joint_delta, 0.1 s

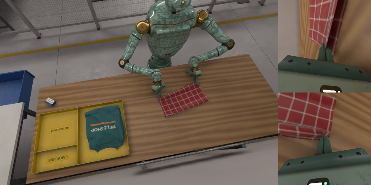R joints 52 42 -66 111 45 -83 -125, 549 -175 26, 64 7 -77, 46 -83 30, 2. L joints 77 44 -113 123 27 -98 51, 492 187 23, 82 6 -57, -57 -6 -82, 2. Torso joints 289. Base. Camera 991 -414 1137, -42 6 -91, 18 98 -3

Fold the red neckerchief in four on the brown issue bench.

R495502499505488500507498 L495500499503493488505499 B500500500
